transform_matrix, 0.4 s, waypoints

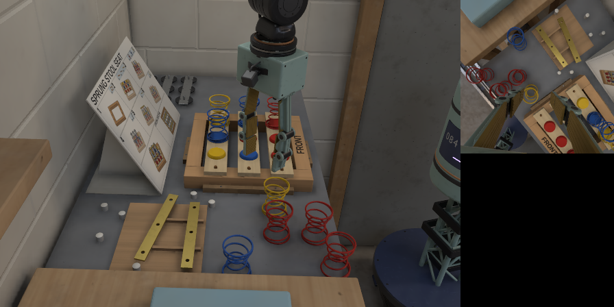R 816 138 1023, 0 -1 -100, 47 -88 1, 75. Base. Camera 1137 931 1575, -24 -80 -55, -96 28 2
matrix: 0.885 0.466 0.005 0.816 0.466 -0.885 -0.010 0.138 0.000 0.011 -1.000 1.023; gripper: 0.075
base: 0.000 0.000 0.000

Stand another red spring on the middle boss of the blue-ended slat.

matrix: 0.885 0.466 0.002 0.807 0.466 -0.885 0.003 0.218 0.003 -0.001 -1.000 1.003
